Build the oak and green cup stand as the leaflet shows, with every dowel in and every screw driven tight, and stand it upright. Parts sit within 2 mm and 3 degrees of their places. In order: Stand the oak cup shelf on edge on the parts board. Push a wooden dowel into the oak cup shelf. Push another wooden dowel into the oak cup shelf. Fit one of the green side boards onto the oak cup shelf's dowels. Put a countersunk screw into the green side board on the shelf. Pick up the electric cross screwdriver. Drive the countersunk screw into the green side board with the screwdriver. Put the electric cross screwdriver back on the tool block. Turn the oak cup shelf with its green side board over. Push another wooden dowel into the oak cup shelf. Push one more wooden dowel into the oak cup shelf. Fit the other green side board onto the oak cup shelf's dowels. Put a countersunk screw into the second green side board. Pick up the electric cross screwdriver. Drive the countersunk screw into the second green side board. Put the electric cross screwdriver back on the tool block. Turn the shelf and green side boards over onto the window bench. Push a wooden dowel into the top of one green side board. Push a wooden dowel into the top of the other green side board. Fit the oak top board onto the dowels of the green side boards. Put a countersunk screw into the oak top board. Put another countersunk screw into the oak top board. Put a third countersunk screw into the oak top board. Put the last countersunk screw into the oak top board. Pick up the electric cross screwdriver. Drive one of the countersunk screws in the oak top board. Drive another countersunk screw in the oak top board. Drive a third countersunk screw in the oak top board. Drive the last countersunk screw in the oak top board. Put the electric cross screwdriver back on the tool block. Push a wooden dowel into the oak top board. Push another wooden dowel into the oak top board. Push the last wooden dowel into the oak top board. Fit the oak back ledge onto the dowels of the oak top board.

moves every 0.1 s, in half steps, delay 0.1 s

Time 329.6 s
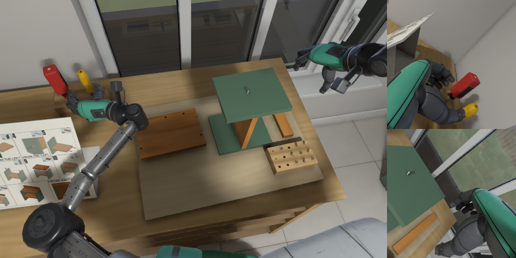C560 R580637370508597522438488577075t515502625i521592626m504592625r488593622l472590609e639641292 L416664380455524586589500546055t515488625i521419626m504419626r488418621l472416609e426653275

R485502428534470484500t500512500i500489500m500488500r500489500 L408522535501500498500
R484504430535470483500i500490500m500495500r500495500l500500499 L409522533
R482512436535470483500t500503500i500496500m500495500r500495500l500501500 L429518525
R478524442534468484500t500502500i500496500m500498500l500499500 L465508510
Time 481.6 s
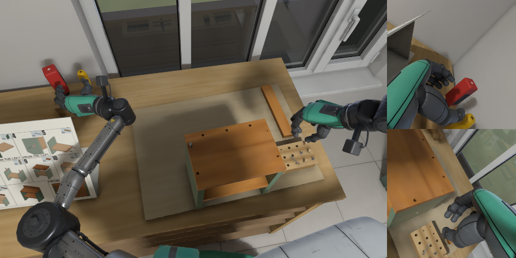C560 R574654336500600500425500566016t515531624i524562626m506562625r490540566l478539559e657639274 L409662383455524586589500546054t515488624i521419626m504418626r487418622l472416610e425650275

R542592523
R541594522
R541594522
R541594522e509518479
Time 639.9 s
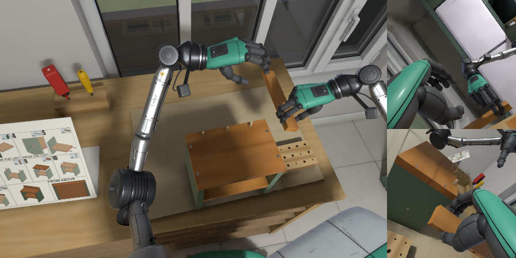C560 R571664355465594497407465486033t516523624i523571625m506571625r490542556l478542551e645656295 L540627363571571504430571496045t515483624i521424625m504423625r487423621l473421609e464657299

R455430459495504530500e513510484
R453430462496506531500e509512487
R451432465496506531500e505512489
R451436465496506531500
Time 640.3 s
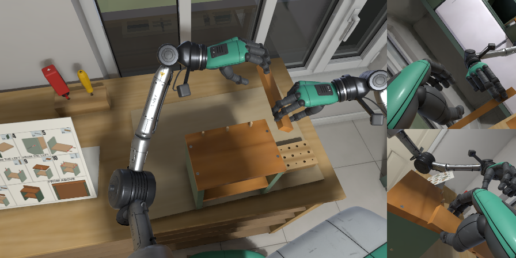C560 R561649347447584496416446490033t516523624i523571625m506571625r490542556l478542551e648657292 L540627363571571504430571496045t515483624i521424625m504423625r487423621l473421609e464657299

R451438465496506531500
R453442469496506528500
R470462480498504518500t503545479r500501500
R488484492
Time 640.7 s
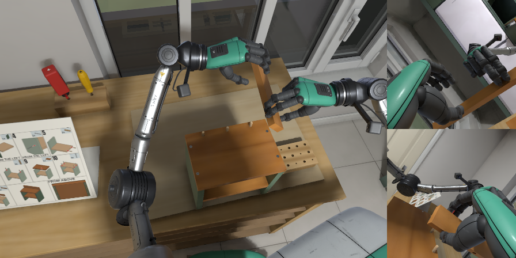C560 R552637341432573495427432495033t516523624i523571625m505571625r490542556l478542551e648660291 L540627363571571504430571496045t515483624i521424625m504423625r487423621l473421609e464657299

hold
hold
L503518499493500500500t500498500i500503500m500503500r500503500l500502500
R501500498502500501500 L506536499487498498500t500497500i500502500m500501500r500504500l500504500e504526493
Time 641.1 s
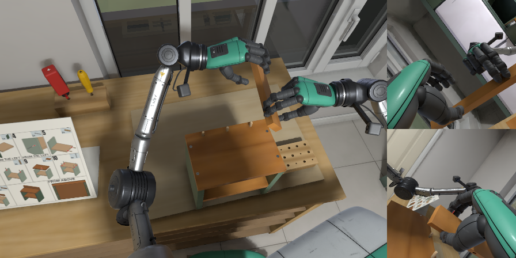C560 R550635340430571496429430496033t516523624i523571625m505571625r490543556l478542551e648661291 L541627363571571504430571495045t515483624i521424625m504423625r487423621l473421609e464657299

L514540500489498498500t500488498i500506499m500503499
L523532498496500499500t499497500i500502500m500502500
Rt502545479 L527526499t500492499i500506499m500503500
L524524499t500503501i500499500m500501500
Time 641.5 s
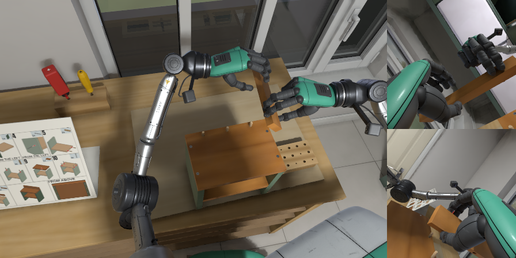C560 R550635340429571496429429496033t516523624i523571625m505571625r490543556l478542551e648661291 L544635363571570500430571490034t515476624i521429625m504427625r487427621l473424609e465662298

L516516498
L506506499
hold
Lt500498500i500501500m500502500r500503500l500502500
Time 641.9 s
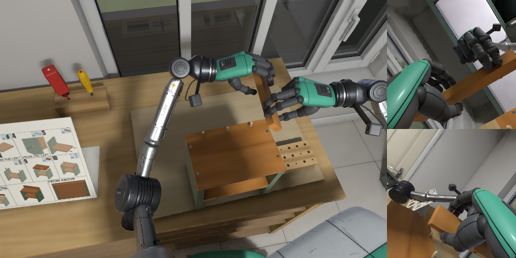C560 R550635340429571496429429496033t515523624i523571625m505571625r490543556l478542551e648661291 L547638363571570500430571490035t515478624i521428625m504427625r487427621l473425609e467664298

R500498500 Lt500496500i500503500m500504500r500505500l500504500
Lt500496500l500504500
Lt500496500i500504500m500504500r500505500l500504500
Lt500496500m500504500r500505500l500505500
Li500503500m500504500r500505500l500505500
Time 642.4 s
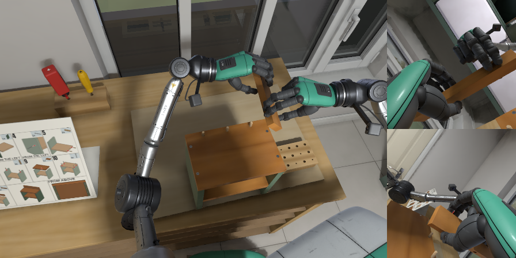C560 R550635340429571496429429496033t515523624i523571625m505571625r490543556l478542551e648661291 L547638363571570500430571491028t515474624i521431625m504432625r487432621l473429609e467664298

Lt500496500i500503500m500504500r500505500l500505500
Lt500496500i500503500m500504500r500505500l500505500
Li500503500m500504500r500505500l500505500
Lt499501500i500503500m500504500r501500500l500505500
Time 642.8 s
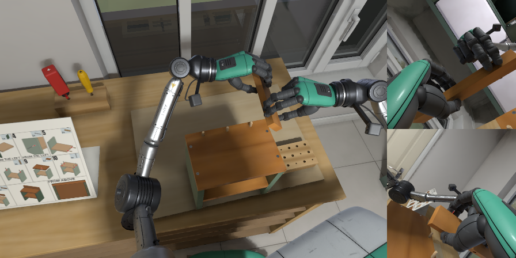C560 R550635340429571496429429496033t515523624i523571625m505571625r490543556l478542551e648661291 L547638363571570500430571491019t516469624i521435625m504437625r487438622l473435609e467664298

Li501503501m500504501l500505500
Li501504500m500499500r500499500l500505500
Li500505500m500499500l500505500
Lt500499500i500506500l500505500
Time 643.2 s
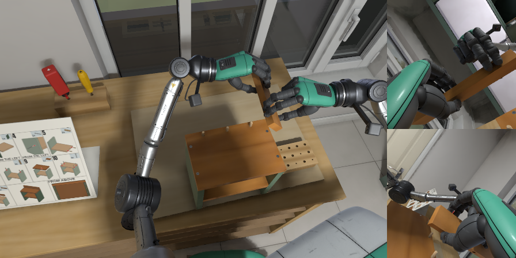C560 R550635340429571496429429496033t515523624i523571625m505571625r490543556l478542551e648661291 L547638363571570500430571491017t515471625i521439626m504440626r488439622l473441609e467664298

Lt500498500i499500500r500501500l500500499
Lt501486497i500504498m500503499r500502499l500499500
Lt502475492i499509496m500506498r501503499l500498500
Rt502545479 Lt503471488i499514494m500508497r501504499l501501500
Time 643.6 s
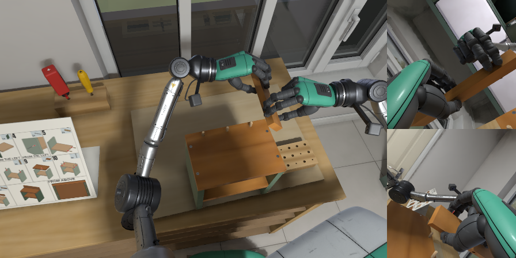C560 R550635340429571496429429496033t515523624i523571625m505571625r490543556l478542551e648661291 L547638362571570500430571491016t515471625i521441626m504439625r487439622l472443609e467664298

Lt503473489i499515494l501503499
Lt503473489i499516494m500508497r500503499l501504499
hold
hold
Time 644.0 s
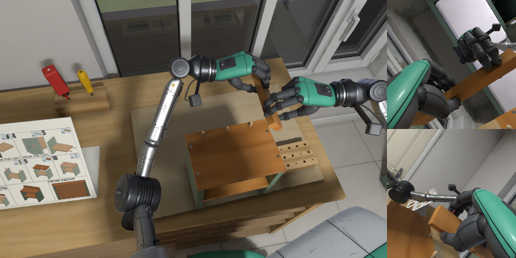C560 R550635340429571496429429496033t514523624i523571625m505571625r490543556l478542551e648661291 L547638363571570500430571491013t515468624i520441625m504441625r488441621l472443609e467664298

Lt503472489m501507497
Rt501535487i499481495m500482493
Rt500513497i500493499m500493498
Rt500499500i500501500m500501500
Rt500499500
Rt500499500i499502500m500502500
Rt500499500i500502500m500502500
